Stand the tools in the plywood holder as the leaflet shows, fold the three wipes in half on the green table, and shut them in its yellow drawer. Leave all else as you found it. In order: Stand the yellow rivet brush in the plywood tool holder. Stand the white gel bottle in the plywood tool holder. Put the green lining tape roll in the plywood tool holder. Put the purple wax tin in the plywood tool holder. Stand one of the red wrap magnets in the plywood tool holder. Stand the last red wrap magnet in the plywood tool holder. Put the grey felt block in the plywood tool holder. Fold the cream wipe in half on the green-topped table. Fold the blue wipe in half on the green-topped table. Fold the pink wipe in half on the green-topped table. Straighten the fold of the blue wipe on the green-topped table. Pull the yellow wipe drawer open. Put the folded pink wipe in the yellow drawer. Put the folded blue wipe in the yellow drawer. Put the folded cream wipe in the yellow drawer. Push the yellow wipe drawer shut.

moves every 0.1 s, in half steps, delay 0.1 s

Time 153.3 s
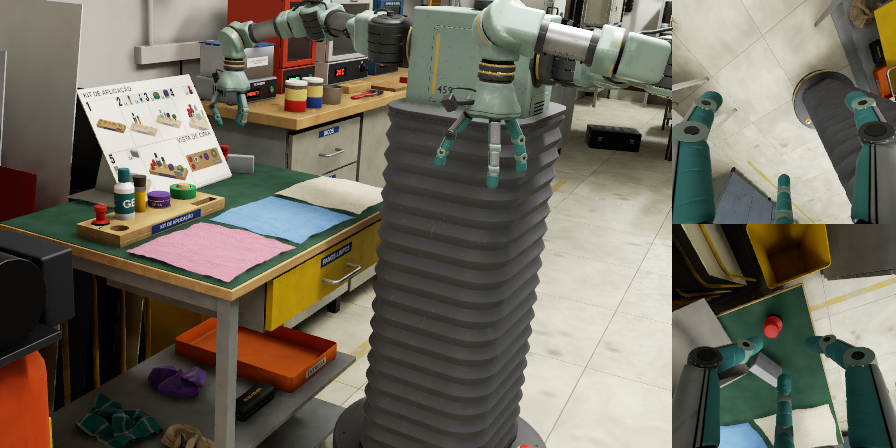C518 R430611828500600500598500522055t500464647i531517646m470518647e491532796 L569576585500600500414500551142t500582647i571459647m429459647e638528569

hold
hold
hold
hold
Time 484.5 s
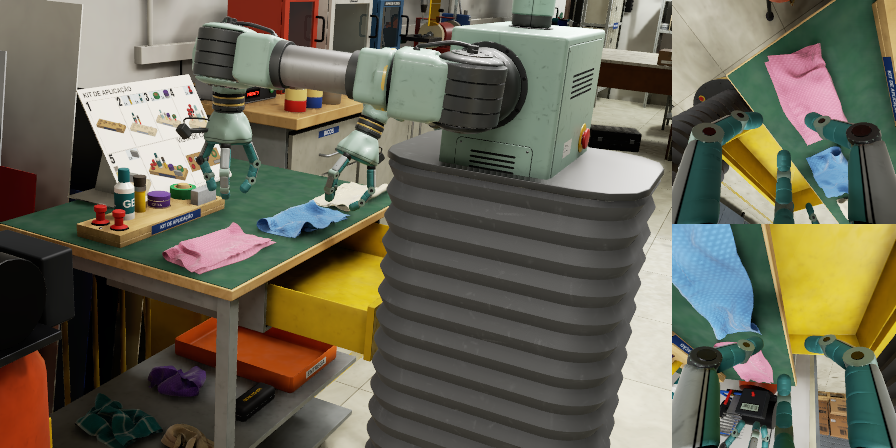C518 R507616668467592479545496411054t500465647i531517647m469518647e591579701 L453603626501600499412501547054t500535646i531482646m470483647e462532557

R402436494518466483500 L465476504500500500500
R402440494516466484500 L464478505
R399446493516466484500 L464478505
R398450492517464486500 L465478507500500500500
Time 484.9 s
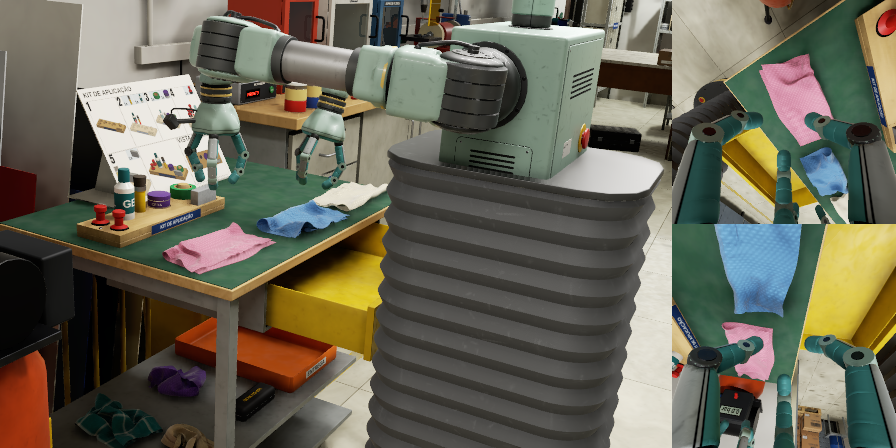C518 R489605668482597483564499423054t500465647i531517647m469518647e561564699 L446599628501600499412502547054t500535646i531482646m470483647e463530561

R397454493517464486500 L465480507
R394458492517464486500 L464480505
R397462493517466486500 L465482504500500500500
R401466492517468486500 L468482505
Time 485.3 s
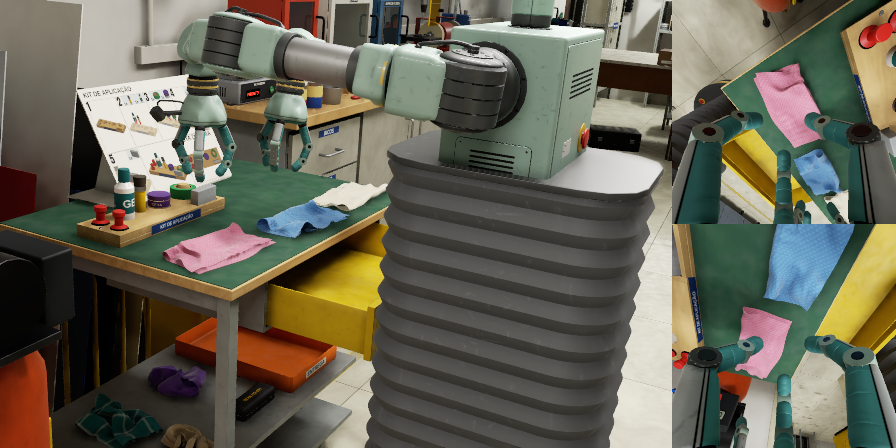C518 R474599667492599489577499436054t500465647i531517647m469518647e545554693 L441596629502600499412502548054t500535646i531482646m470483647e465529564

R414470494516472488500 L471484503
R425474495511478491500 L477484504
R442478496509486495500 L480488502500500500500
R457484497 L488490503
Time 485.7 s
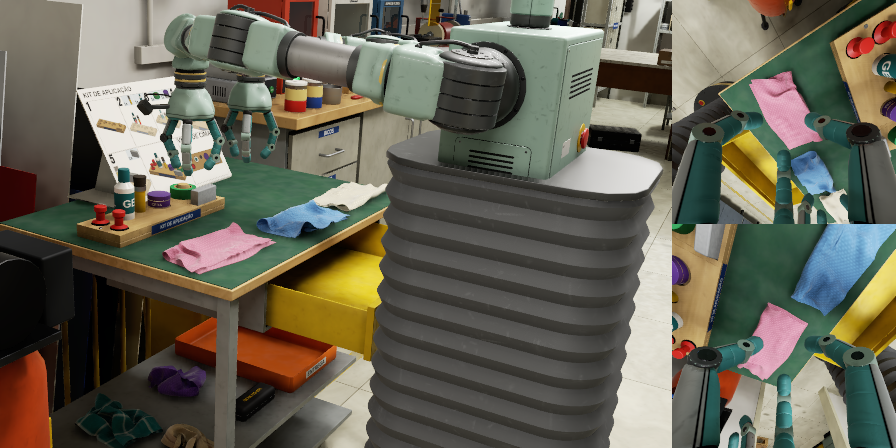C518 R458595667502600496587497450054t500465647i531517647m469518647e528541678 L435594630502600499412502548054t500535646i531482646m470483647e467528568

R474488499 L493494500
hold
hold
hold
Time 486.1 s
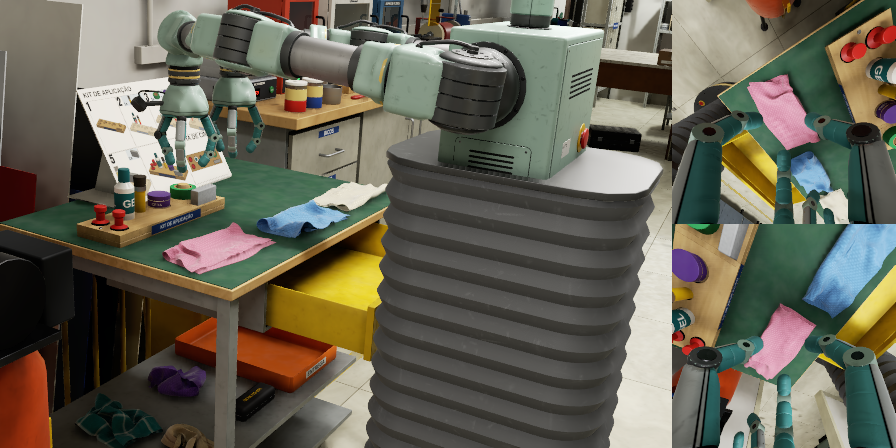C518 R452593667503600499588497452054t500465647i531517647m469518647e521538669 L432593631502600499412503548054t500535646i531482646m470483647e469528571

hold
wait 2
R508498498 L507496496
hold
L507496496
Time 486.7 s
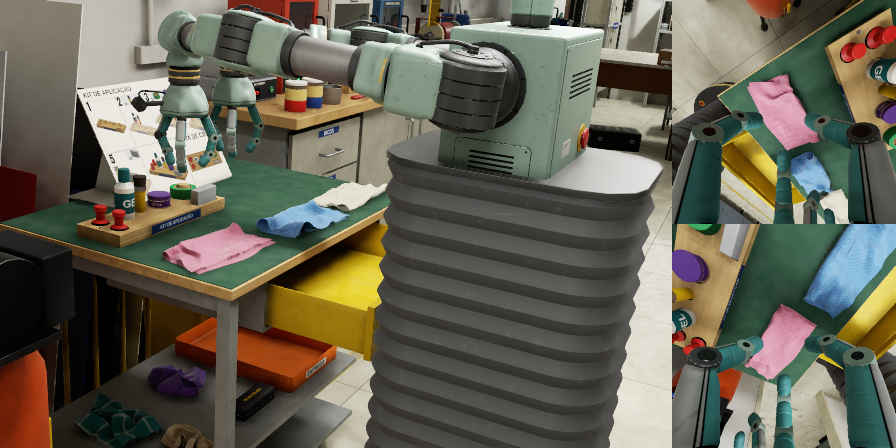C518 R452593667503600499588497452054t500465647i531517647m469518647e522538670 L433593631502600499412502548054t500535646i531482646m470483647e468528571

hold
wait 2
R503502498 L504502495
R505512497e493520488 L504512495e506522510
R505526497e493536488 L505528497e506538510
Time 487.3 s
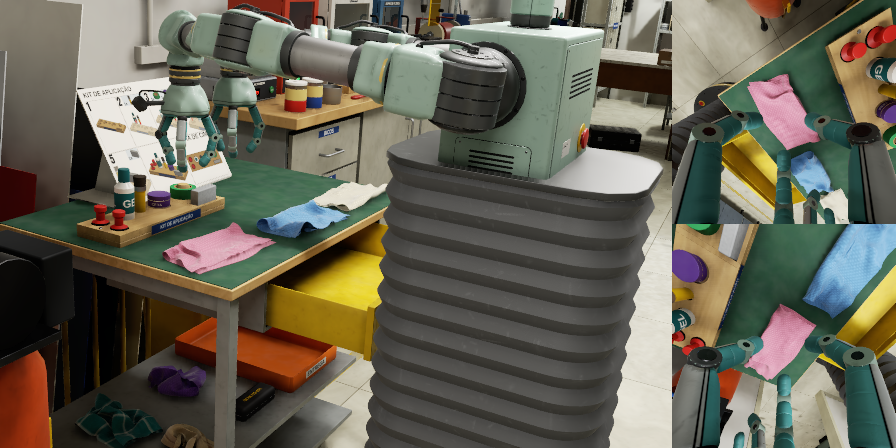C518 R452593667503600499588497452054t500465647i531517647m469518647e522538670 L433593631502600499412502548054t500535646i531482646m470483647e468528571

R505544497e493550488 L505546497e506554510
R504550500e493552488 L505552497e505558513
R503552498e491552489 L503552498e507558512
R503552498e493552488 L502550496e507560512
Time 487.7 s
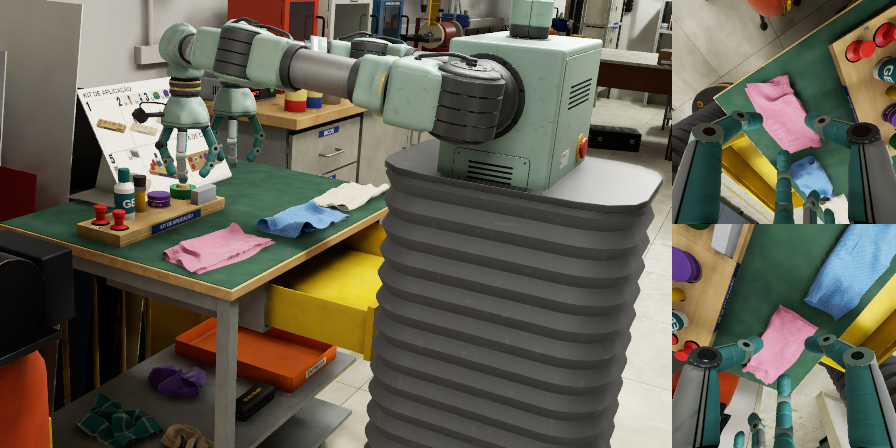C518 R452599667503600499588497452054t500465647i531517647m469518647e522545670 L433600631502600499412502548054t500535646i531482646m470483647e468535571

R503550498e493552488 L504548495e506558510
R503552498e494556490 L504552495e506562510
R505554497e494558490 L505554497e506564510
R505550497e494554490 L505550497e506560510
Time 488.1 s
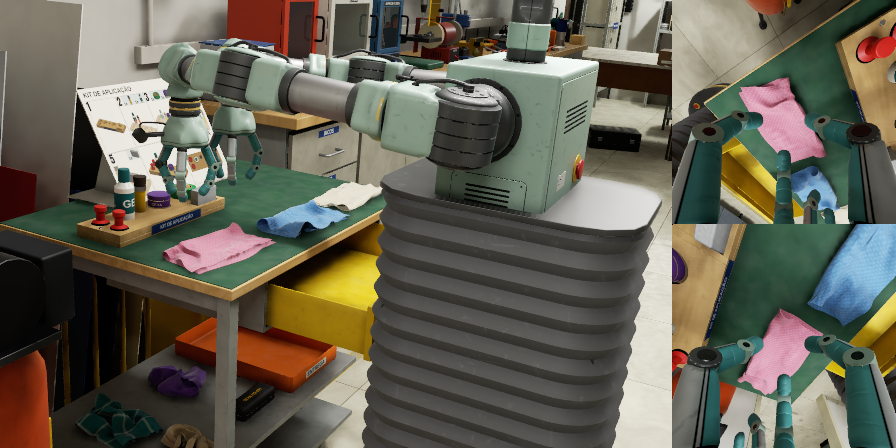C518 R452609667503600499588497452054t500465647i531517647m469518647e522554669 L433609631502600499412502548054t500535646i531482646m470483647e468544571

R504546500e494552490 L505548497e506558510
R504550500e493554488 L505550497e506560510
R503544498e493550488 L502546496e506556510
R503540498e493546488 L502540496e506550510
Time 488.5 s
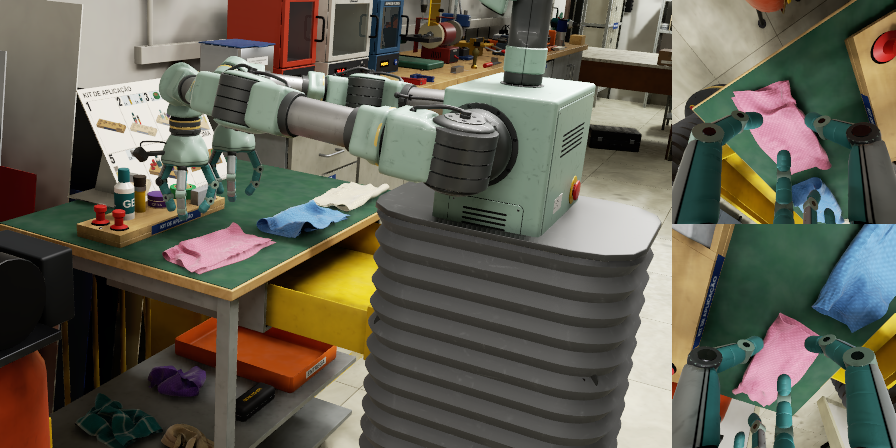C518 R452618667503600499588497452054t500465647i531517647m469518647e522563670 L433618631502600499412502548054t500535646i531482646m470483647e468553571

R503536498e494540490 L502534496e506546510
R505538497e492542491 L505536497e506548510
R503532498e494540490 L505532497e506546510
R503520498 L505520497
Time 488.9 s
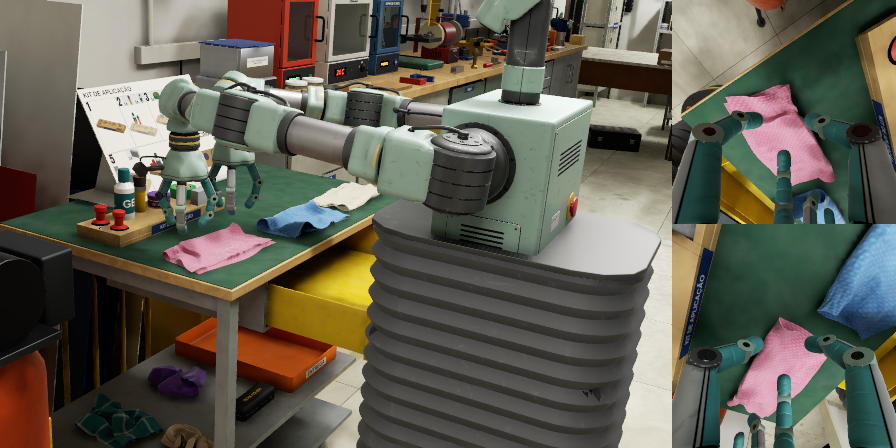C518 R452625667503600499588497452054t500465647i531517647m469518647e522570669 L433625631502600499412502548054t500535646i531482646m470483647e468560571

hold
hold
hold
hold
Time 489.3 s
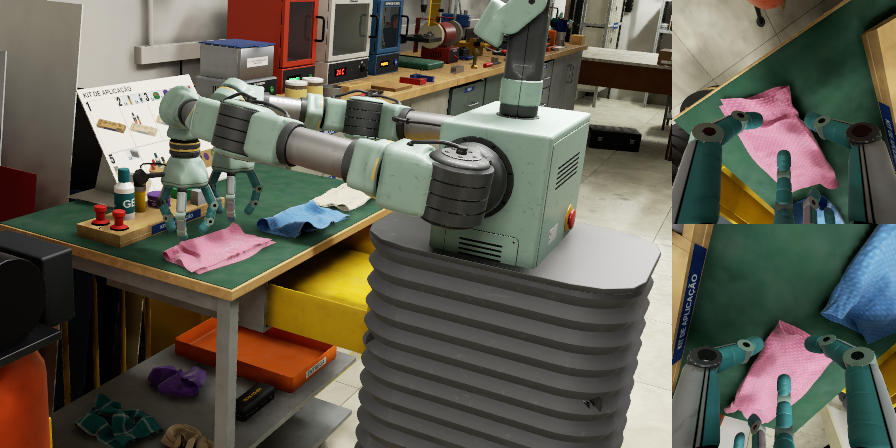C518 R452628667503600499588497452054t500465647i531517647m469518647e522573669 L433627631502600499412502548054t500535646i531482646m470483647e468563570

hold
hold
R501502495 L501504495
R499504491 L499508491
R494510485499500498500 L497514488499500498500
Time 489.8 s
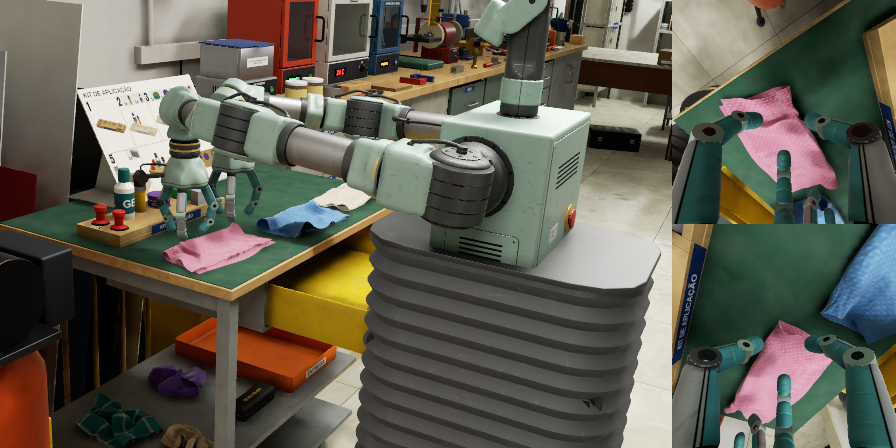C518 R452628667503600499588497452054t500465647i531517647m469518647e522573669 L433628631502600499412502548054t500535646i531482646m470483647e468563570

R490516483 L496518486
R491524484 L499524487
R496526489499500498500 L501526490499500498500
R499524491 L503522494
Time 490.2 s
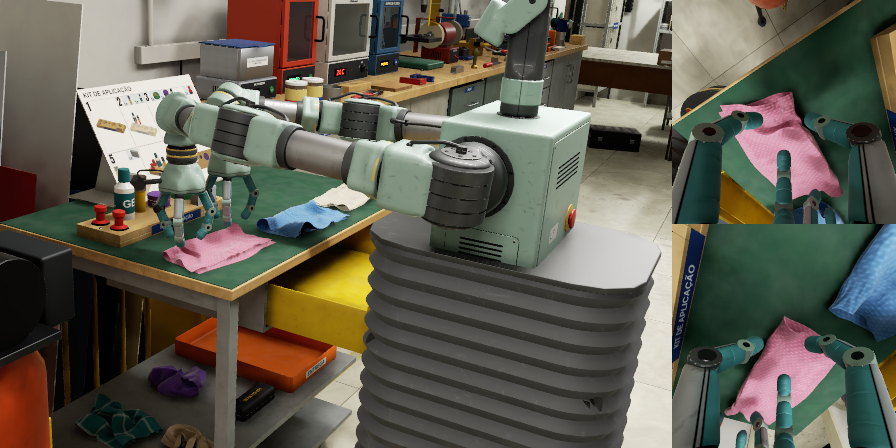C518 R450630665503600498588496452054t500465647i531517647m469518647e519574665 L432631629503600498412503548054t500535646i531482646m470483647e468565570

R501518495 L504516495
R503510498 L503508498
hold
hold
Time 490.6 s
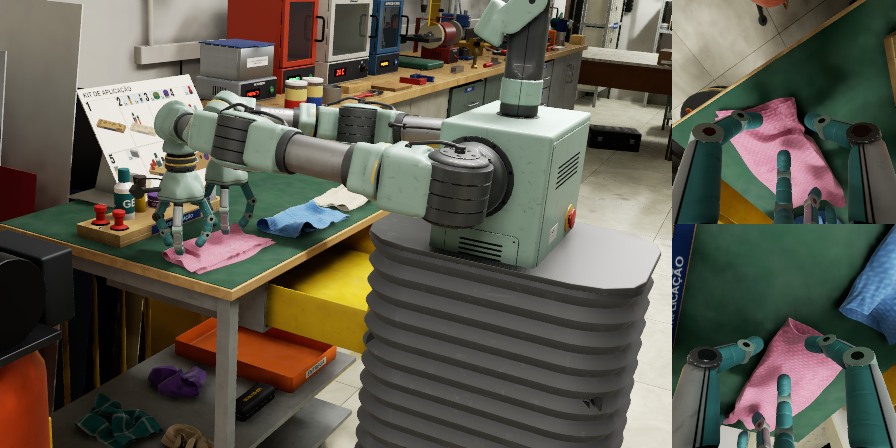C518 R450634664504600498588495452054t500465647i531517647m469518647e518576663 L432634629504600498412504548054t500535646i531482646m470483647e468567570

L505498497
hold
hold
hold
R505502497 L502500496
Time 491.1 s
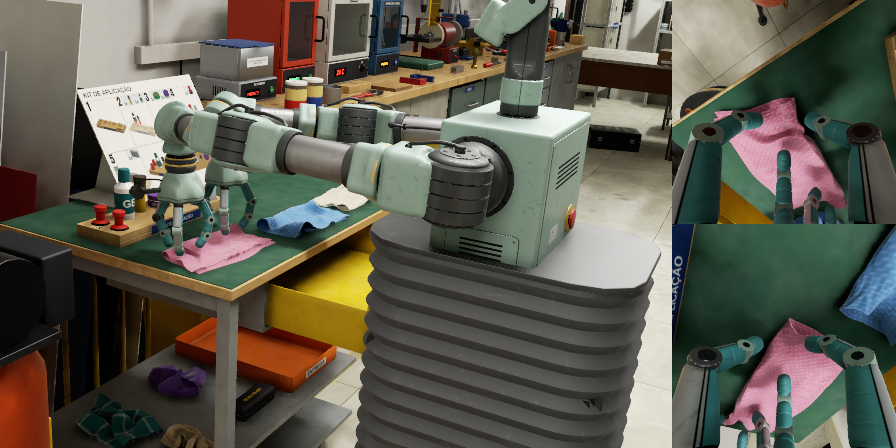C518 R450634664504600498588495452054t500465647i531517647m469518647e518576663 L432635629504600498412504548054t500535646i531482646m470483647e468568570

R505508497 L502508496
R505512497 L504512495
R505514497 L505516497
R505514497 L505514497
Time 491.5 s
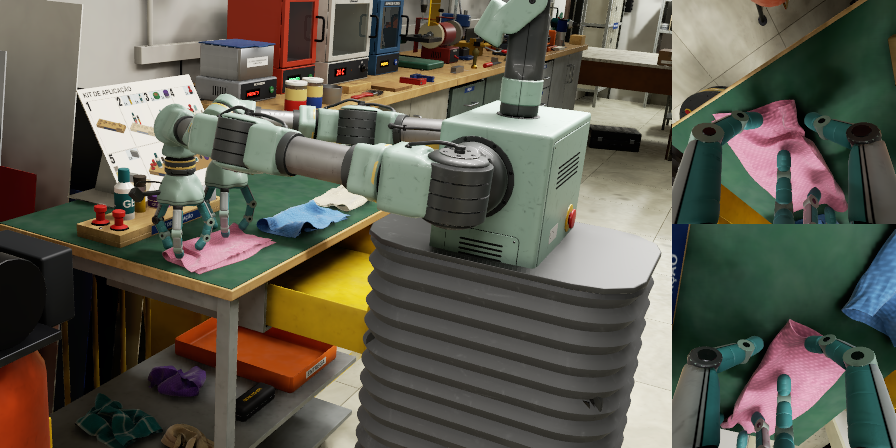C518 R450636664504600498588495452054t500465647i531517647m469518647e518577663 L432637629504600498412504547054t500535646i531482646m470483647e468569570

R506512499 L505512497
R504510500 L505510497
R504502500 L505506497
R505500497 L505506497
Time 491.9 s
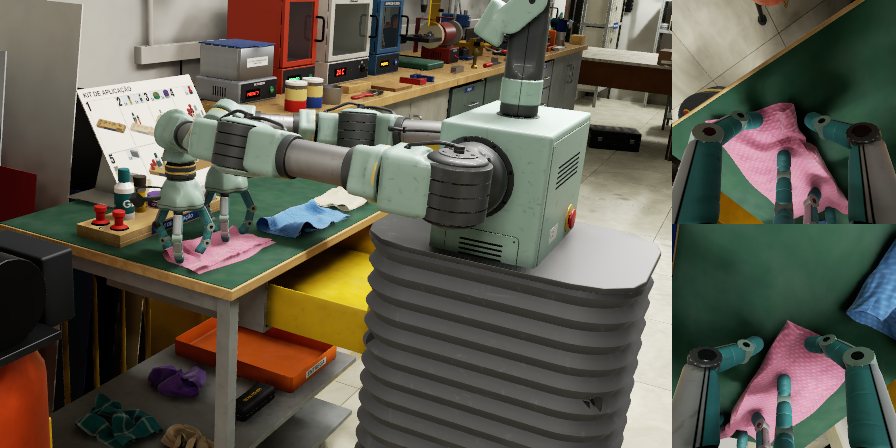C518 R450638664504600498588495452054t500465646i530518646m469518647e518579663 L432638629503600498412504548054t500535646i531482646m470483647e468570570

hold
Li500500501m499500500
Lt500500501
Li499501501
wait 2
L505506497501500497500
Lt500501500
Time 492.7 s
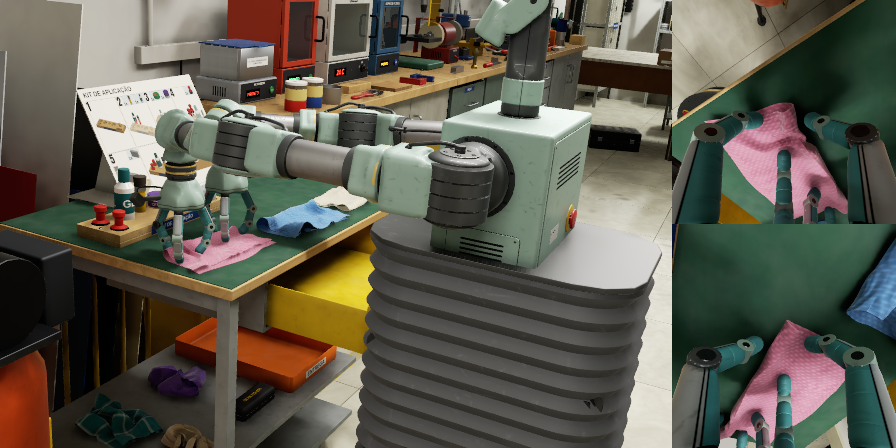C518 R450638664504600498588496452054t500465646i530517646m469518647e518579663 L432638629503600498412504547053t500535647i530482647m470483646e468570570

hold
Rt500504500i496499500m504498499 L505504497t500496500i496503500m503502500
Rt500505500i496498500m505497500 Lt500495500i495503500m504502500
Ri496498500 L503502498
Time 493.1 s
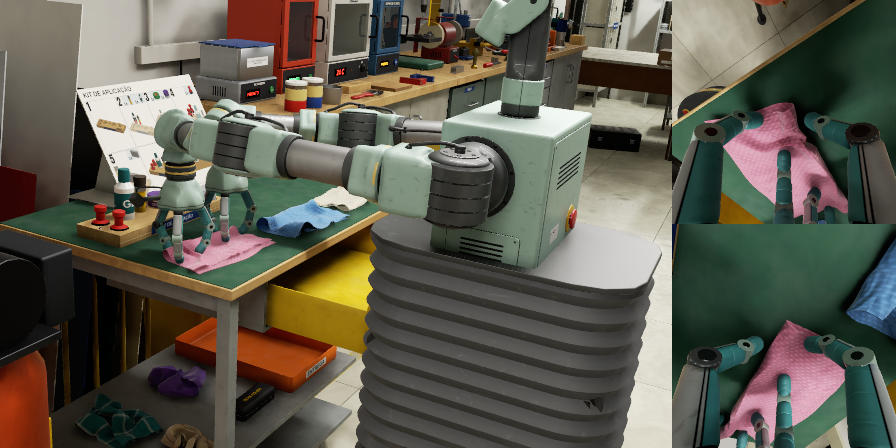C518 R450638664504600498588496452052t500465647i529517646m471517646e518579663 L432638629504600498412504547052t500534647i530483647m471483646e468570571

Rt500505500i496498500m504498500 L505500497t500494499i495503499m504502500
Rt500505500i496498500m504497500 Lt500494500i499501500m504502501
Rt500505500i496498500m505497500 Lt500495500m504502500
Rt500506500i496497500m504497500 Lt500496500m505503500
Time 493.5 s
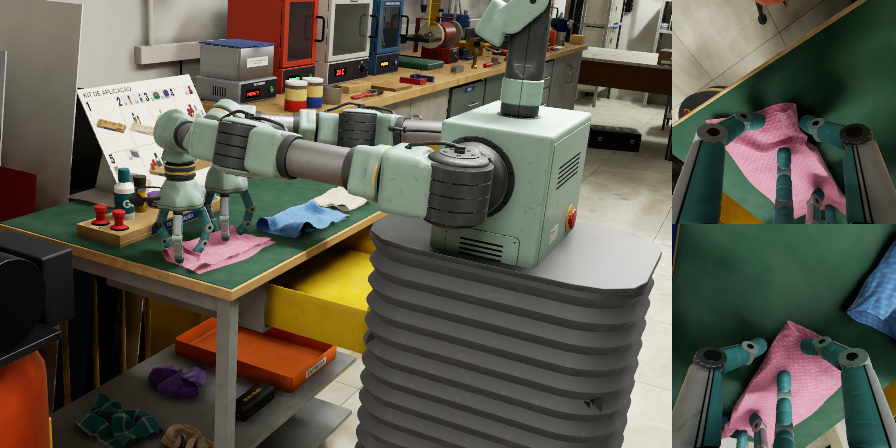C518 R450638664504600498588496452042t500470647i525515647m476514647e518579663 L432638629504600498412505547044t500527646i529484647m475485647e468570571

Rt500506500i496497500m505497500 Lt500495500m506503500
R504498500t500506500i496497500m505497500 Lt500495500
Rt500506500i496497500m505498500 Lt500495500m506503499
Rt500506500i496497500m505497500 Lt500495500m506504499
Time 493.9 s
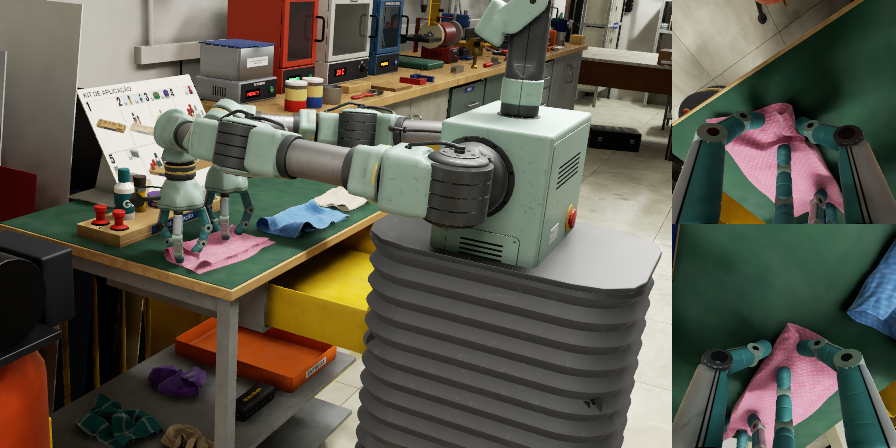C518 R450638664504600498588496452030t500477647i521512647m481511647e518579663 L432638629504600498412505547036t500521647i529484647m479488647e468570571

R505500497t500506500i496497500m505497500 L502498496t500495500m506503499
Rt500506500i495497500m505497500 Lt500495500m505503500
Rt500507500i495497500m505497500 L503500498t500495500m505503500
R506498499t500507499i495497500m506497499 Lt500495500m505503500
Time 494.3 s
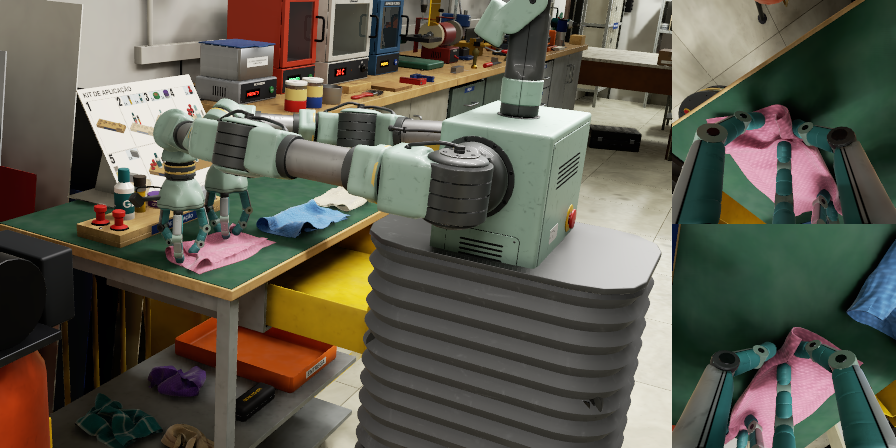C518 R450638664504600498588496453020t500482648i517509647m485508647e518579663 L432638629504600498412505547029t500516647i529484647m483490647e468570571

Rt500508499i495497500m506497499 Lt500495500m506503499
Rt500508499i494497500m507496499 L502500496t500495500m507504499
Rt500507499i494497499 Lt500495500m502501499
R503500498t500502499i494497499m506497499 Lt500494500
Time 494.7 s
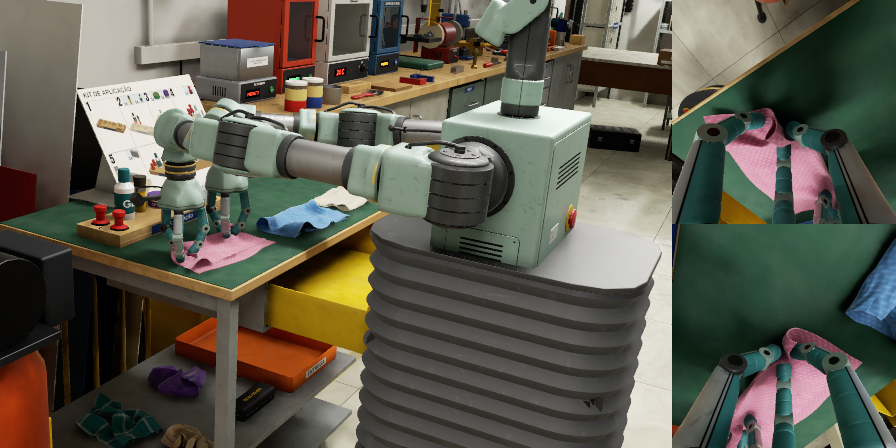C518 R450638664504600498588496452010t500488648i512507648m489506648e518578663 L432638629505600498412505548024t500510647i529484647m485491648e468570571

Ri493496499m503499499 Lt500494499
Rt500507497i494496497m507496496 Lt500494500
R503500498t500515493i484491490m516491490 Lt500494500
R503500498t500521489i477487483m525487483 Lt500497499i498501499m503502498
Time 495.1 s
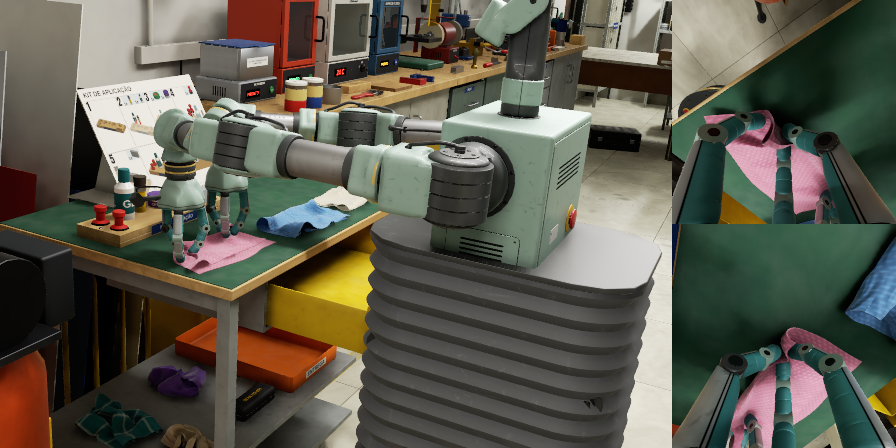C518 R450638664504600498588495452008t500488648i511506648m490504648e518578663 L432638629504600498412505548021t500505648i528484647m484491648e468570571

Rt500522487i475485481m527487481 Lt500491495i488507496m513508494
R506500499 Lt500485490i479513491m523514487
Lt500481487i475515488m528517482
L501500495i482510491
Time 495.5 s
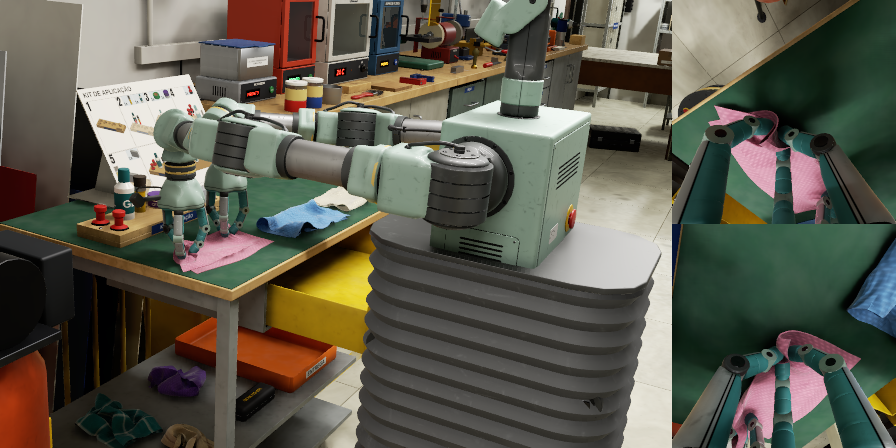C518 R449638663504600498588495453004t500491647i510506647m491503647e518578662 L432638629505600499412505548006t500500645i515491642m487491647e468570571

Li488507493
R507500500 Lt500483489m526517482
L500500493
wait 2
L500502493
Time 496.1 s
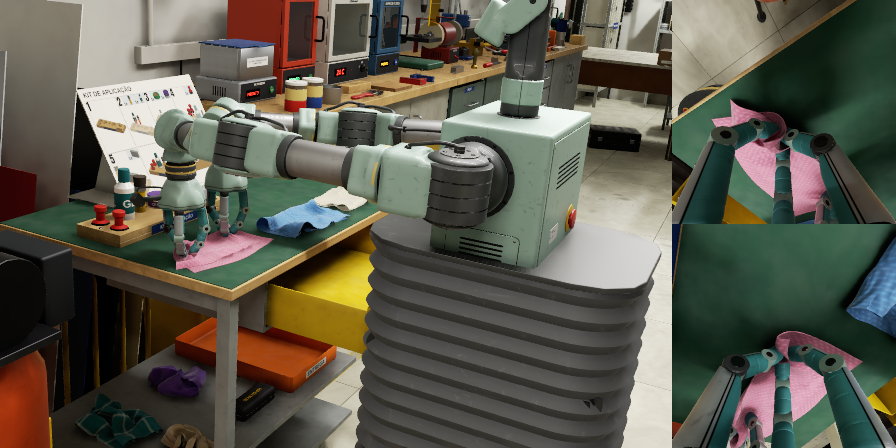C518 R450638663504600497588495453004t500491647i510506647m491503647e518578663 L432638629505600499412505548005t500500645i513492642m487491647e468570571

hold
R505500501 L500500493
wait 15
R509496499 L502496492
R512490500 L504490491
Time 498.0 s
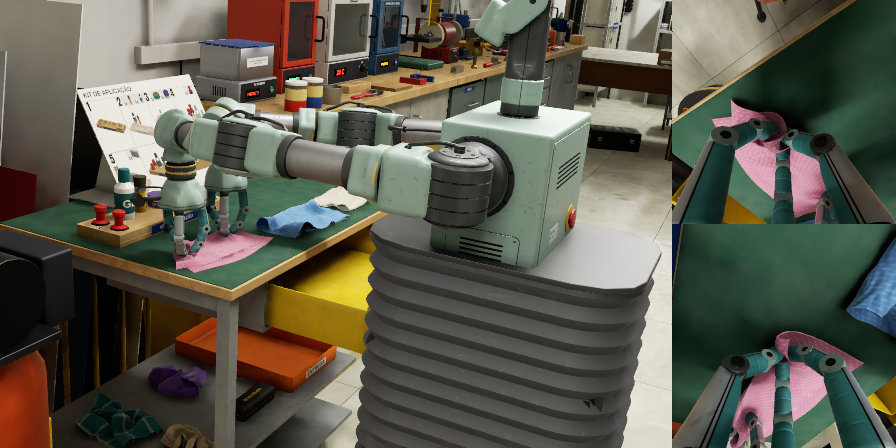C518 R449637663504600497588495453004t500491647i509506647m491503647e518578663 L432638629505600499412505548005t500500645i513492642m487491647e468570571

R513480499 L507480489
R516472495 L511472487
R518462494 L514462488
R521456492 L517456486499500503500
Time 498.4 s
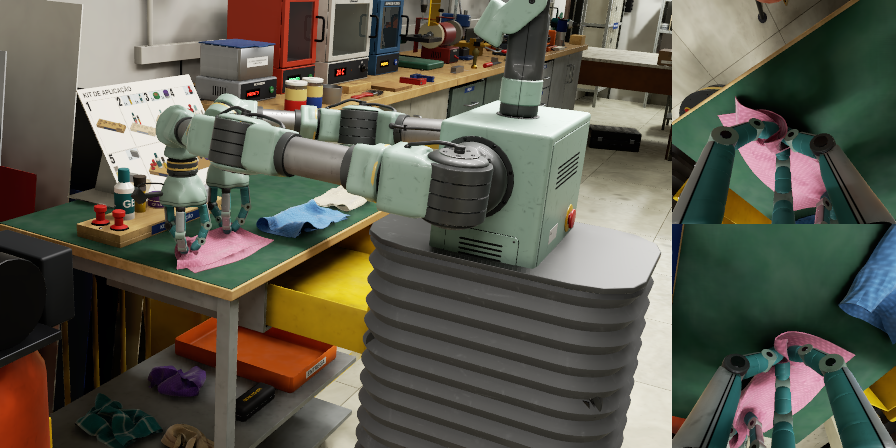C518 R451635662504600497588495453004t500491647i509506647m491503647e519577665 L433636628504600498412505548004t500500645i513492642m487491647e467568569

R525450490501500502500 L520448486
R527446491 L522446485
R529444490 L523442484
R529442490503500501500 L525442483
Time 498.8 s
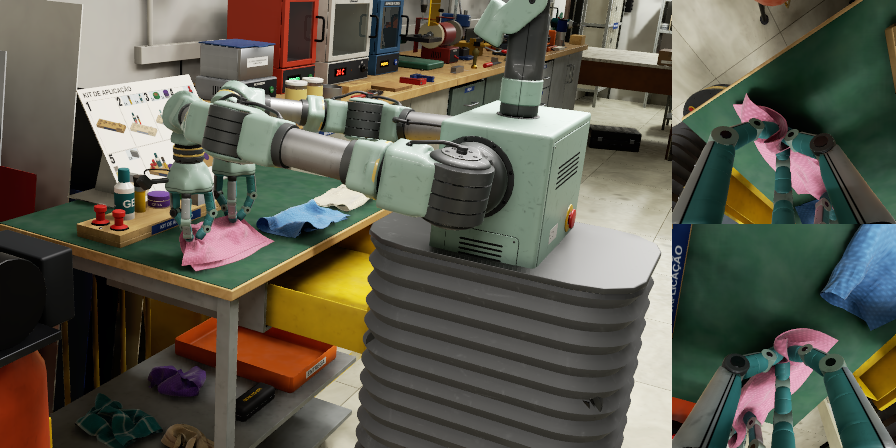C518 R454627661503600498588496453004t500491647i509506647m491503647e522574670 L436628627503600498412504548004t500500645i513492642m487491647e465563564

R528442488 L526442481501498502500
R530444487 L527444482
R531446486 L526444481
R533446485 L528446481
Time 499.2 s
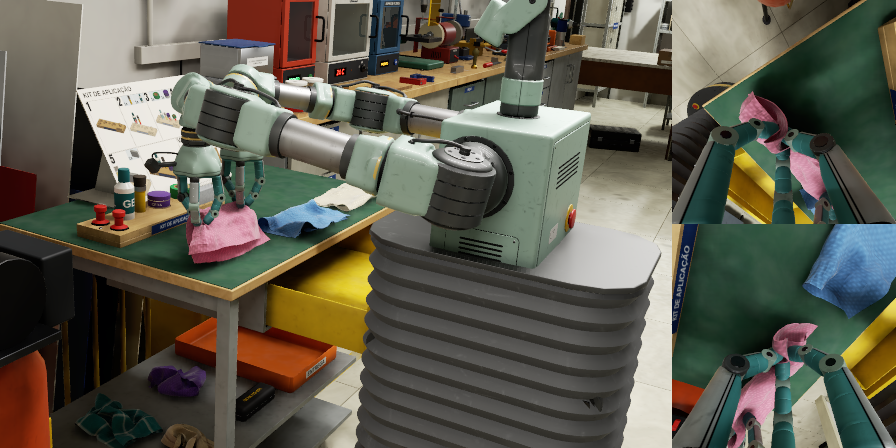C518 R459617658503600499588497453004t500491647i509506647m491503647e526568675 L441618624503600499412503547004t500500645i513492642m487491647e464555558

R535450484 L532448479498500501500
R538452482501500502500 L535452477
R544458479 L539458475
R547464477e519494521 L542462473
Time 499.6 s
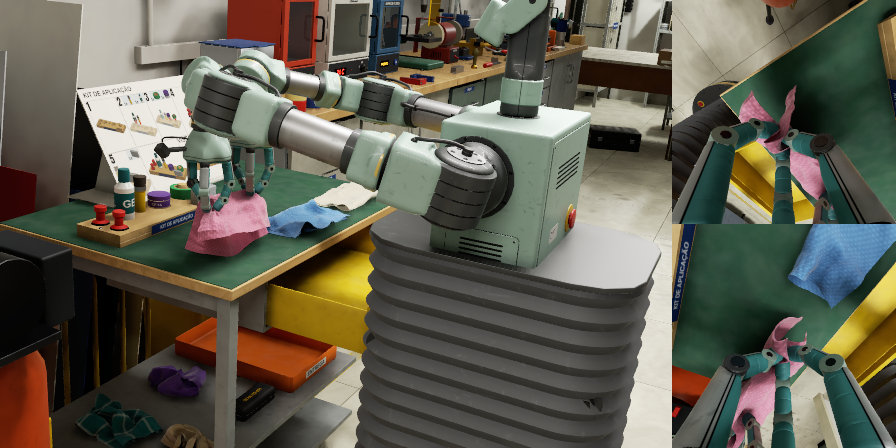C518 R464611656502600499588497453004t500491647i509506647m491503647e528565678 L446611622502600499412503548004t500500645i513492642m487491647e463550555

R552472477e516500521 L546470471501500502500
R553478476 L549476469
R554484473 L551482468
R556490472503500501500 L553488467
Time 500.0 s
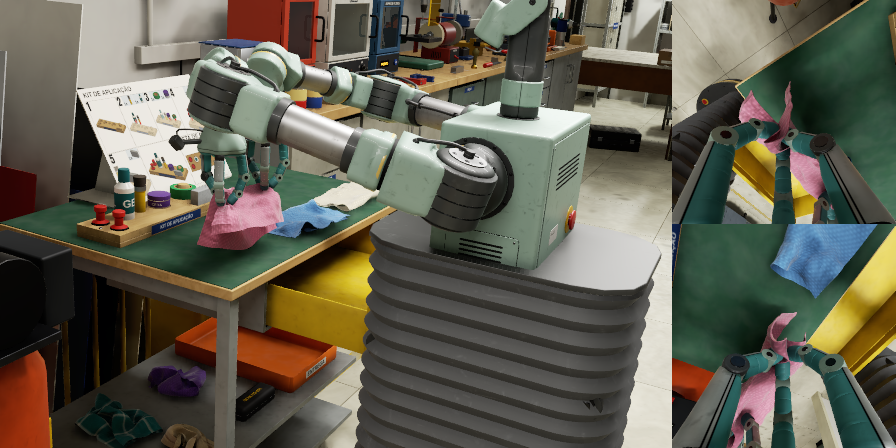C518 R472606651502600499588498453004t500491647i509506647m491503647e532564683 L454607617501600499412502548004t500500645i513492642m487491647e462546548

R556494472 L553492467498498501500
R557496474 L553494467499498503500
R556496472 L553496467
R557498474e516504516 L553496467
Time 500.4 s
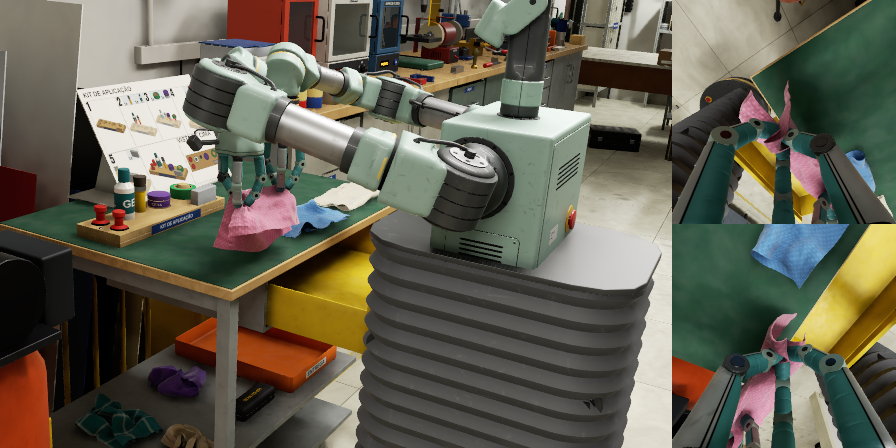C518 R480606647501600500588499453004t500491647i509506647m491503647e535565685 L462606613500600499412501547004t500500645i513492642m487491647e462545544

R556498472e515498514 L554496469
R556498472501500502500e515502514 L554496469
R554496473 L551498468
R552496474 L548498470
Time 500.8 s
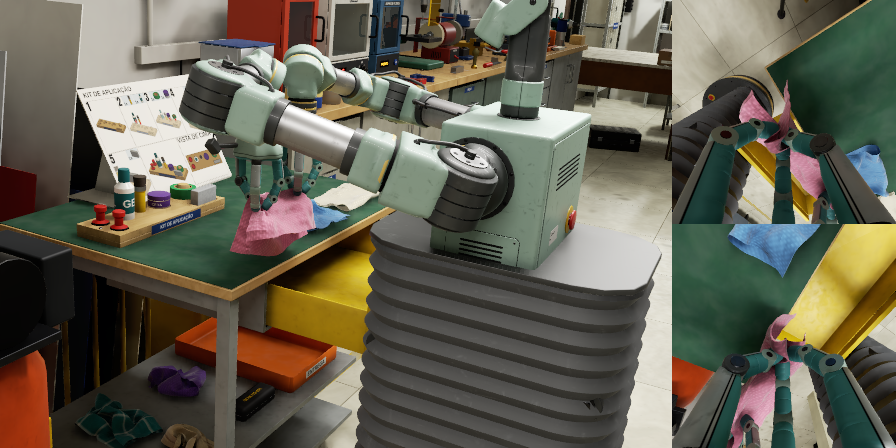C518 R489606642501600500588499453004t500491647i509506647m491503647e537565688 L470606608500600499412500547004t500500645i513492642m487491647e461545540

R545498478 L541498474
R538498482 L535496477501500502500
R530498487 L527496482
R525498490 L522496485
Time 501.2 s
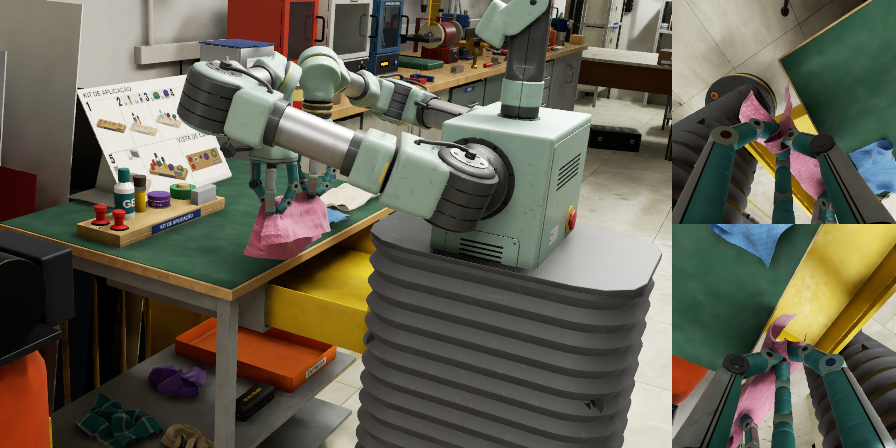C518 R496606638500600500588500453004t500491647i509506647m491503647e539567689 L478606604499600500412500547004t500500645i513492642m487491647e461545537

hold
hold
L502498496
hold
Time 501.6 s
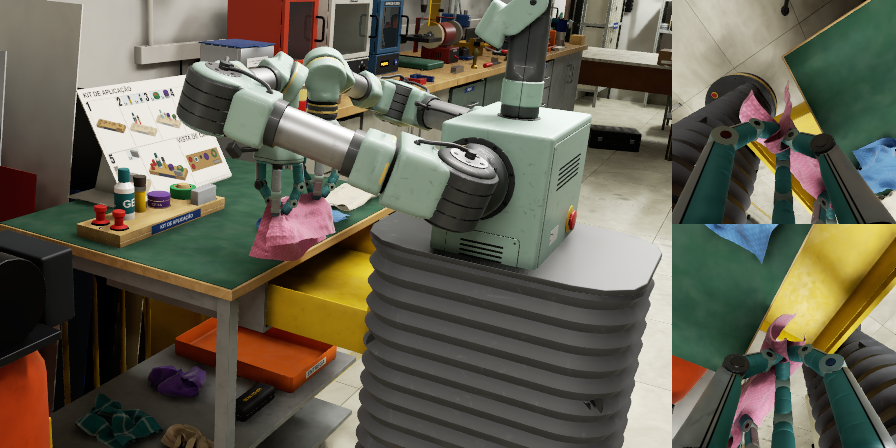C518 R498606637500600500588500453004t500491647i509506647m491503647e539567690 L479606604499600500412499548004t500500645i513492642m487491647e461545536

hold
hold
hold
hold
B498495500
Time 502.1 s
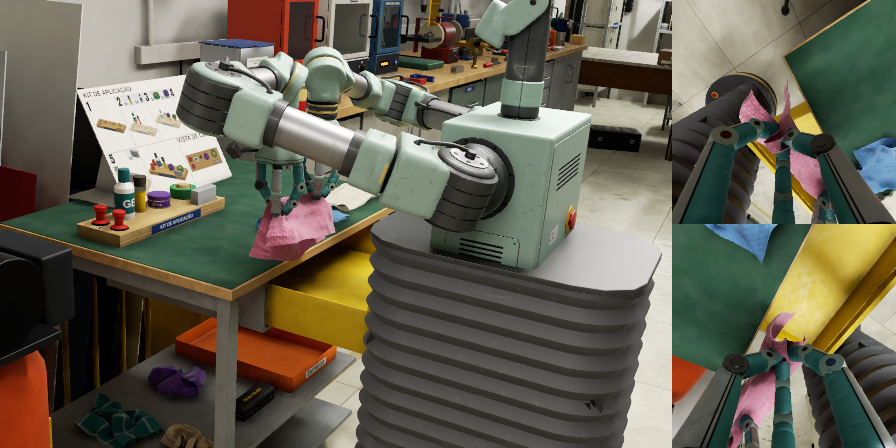C518 R498606637500600500588500453004t500491647i509506647m491503647e539567690 L479606604499600500412500548004t500500645i513492642m487491647e461545536

B494485500
L504496500 B488471501
B483458502
B479448502
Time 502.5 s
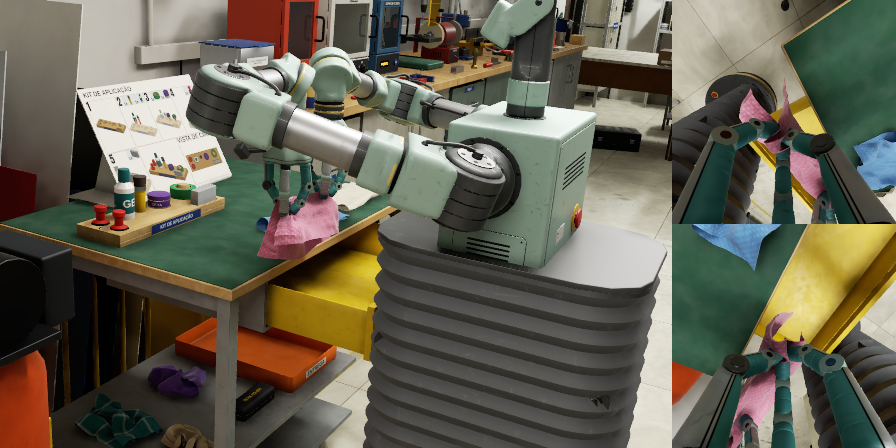C518 R505606644501600500589499453004t500491647i509506647m491503647e548567697 L487606610500600500412500547004t500500645i513492642m487491647e470545544

B478443502
B477443501
B479447501
B482455501
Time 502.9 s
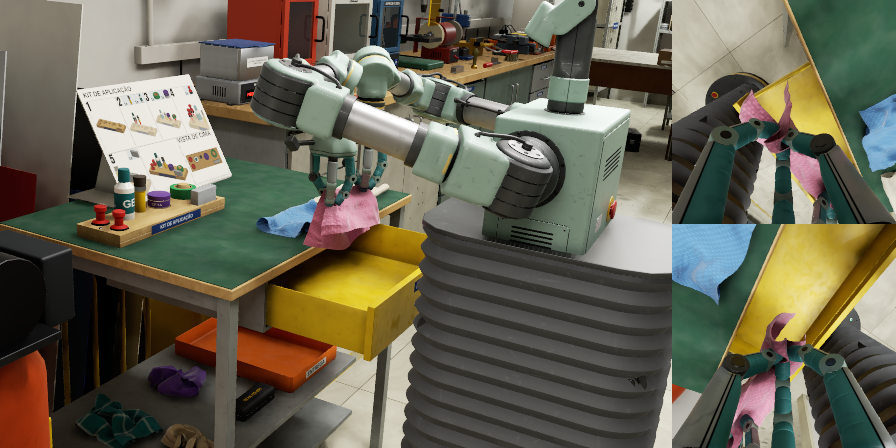C518 R526606661500600500589500454004t500491647i510506647m491503647e566567713 L508606627499600500412499547004t500500645i513492642m487491647e489545559

B486465502
B491478501
hold
hold
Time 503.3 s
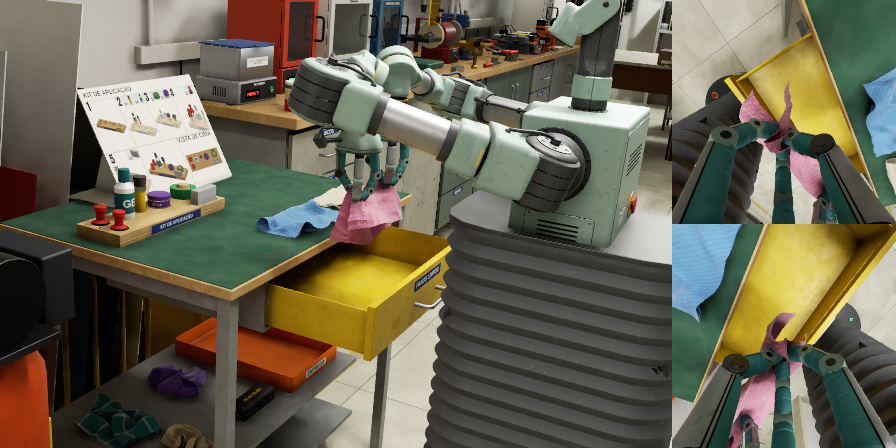C518 R534606668500600500589500454004t500491647i510506647m491503647e574567720 L516606634499600500412499547004t500500645i513492642m487491647e498546565

hold
hold
hold
hold
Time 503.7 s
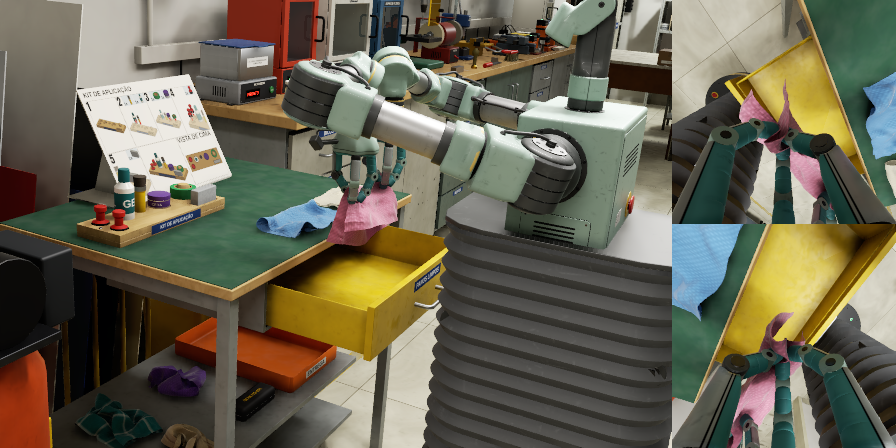C518 R533606667501600500589500454004t500491647i510506647m491503647e574567720 L515606633500600500412500547004t500500645i513492642m487491647e497546565

hold
hold
hold
R501498497 L501498497500500500500
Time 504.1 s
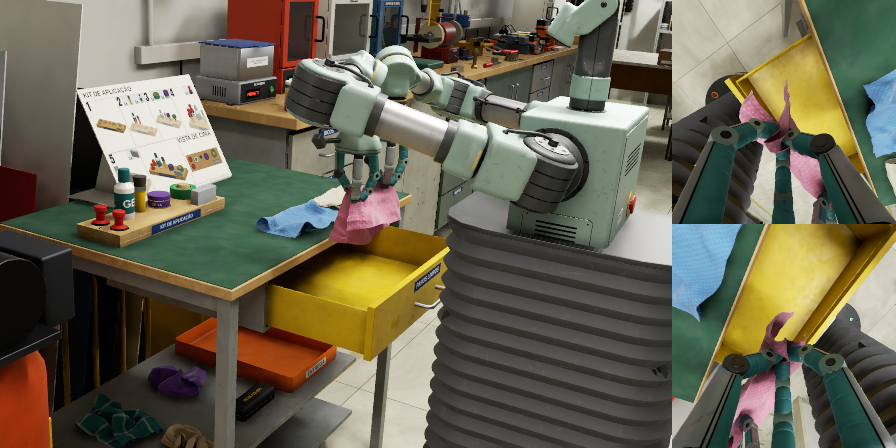C518 R533606667500600500589500454004t500491647i509506647m491503647e574567720 L515606633499600500412500547004t500500645i513492642m487491647e497545566

hold
hold
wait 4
R504500500 L503502498
R508506498 L507506496
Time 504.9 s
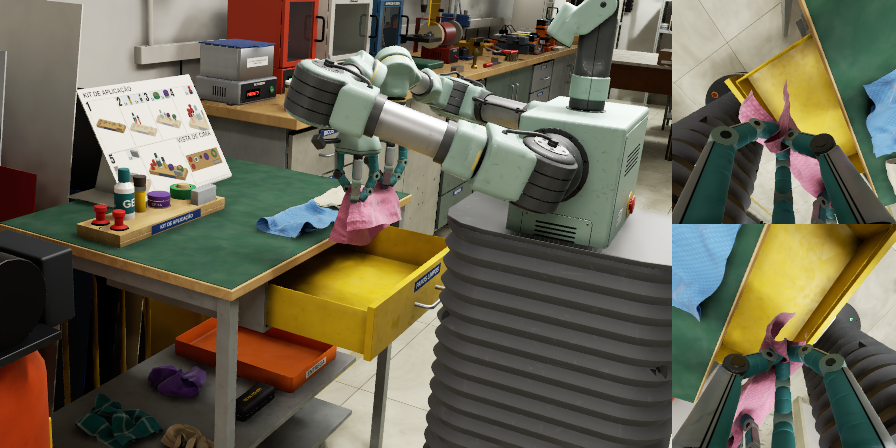C518 R533606667500600500589500454003t500491647i509506647m491503647e574567720 L515606633500600500412500547004t500500645i513492642m487491647e497546566

R511514496 L510514494
R513520495 L514518492
R517526493 L516526491
R519532489 L519532489
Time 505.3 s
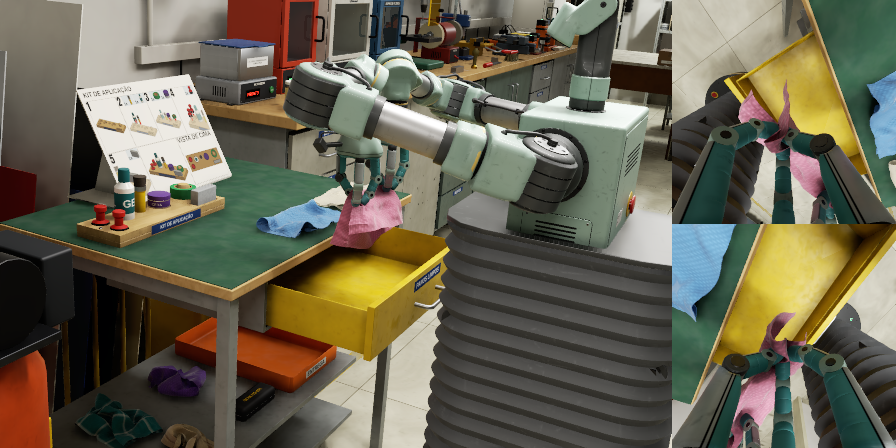C518 R534608666500600500589500454003t500491647i509506647m491503647e574569720 L517608633500600500412500547004t500500645i513492642m487491647e497547566

R523536487 L523538487
R524540486 L524540486
R526542485m525487482 L525542488
R526544485 L525542488
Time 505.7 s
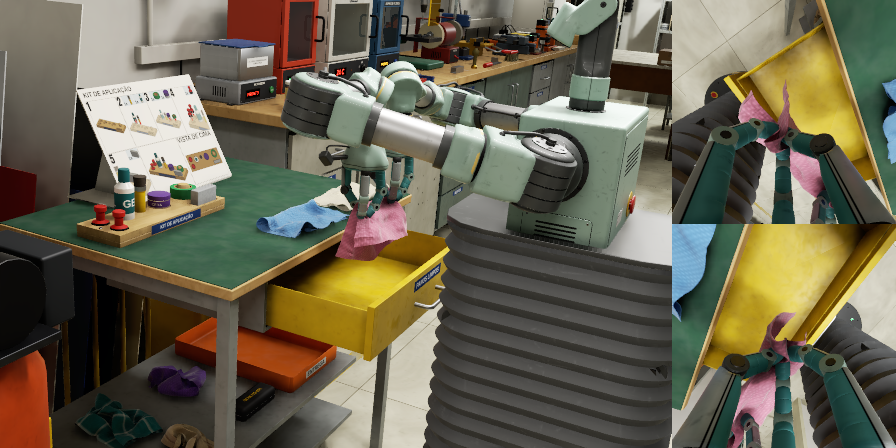C518 R538615664500600500589500454003t500491647i509506647m492503647e575575720 L520615631499600500412500547004t500500645i513492642m487491647e496552566

R524544486 L525544488
R523544487 L524544489
R519544489 L521546488
R517546490 L516548491
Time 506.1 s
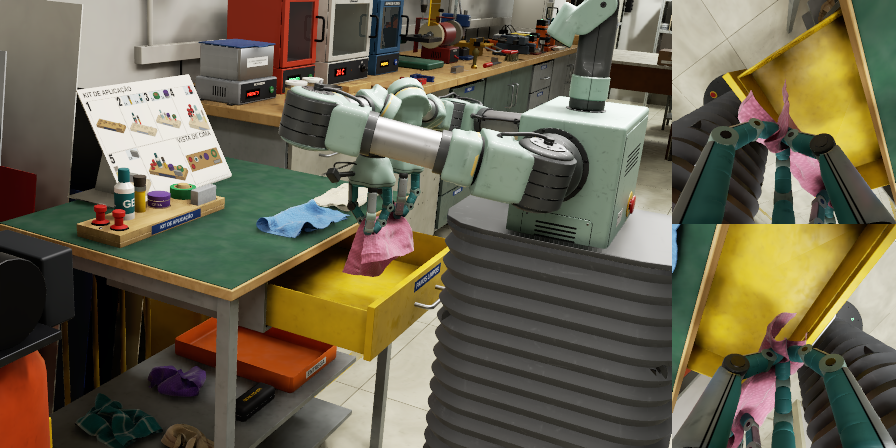C518 R541622662500600500589500454003t500491647i509506647m492503647e575580720 L524622629499600500412500547004t500500645i513492642m487491647e495556566

R512548493 L512548493
R509550495 L510548497
R505550497 L507550496
R503550498 L503550498
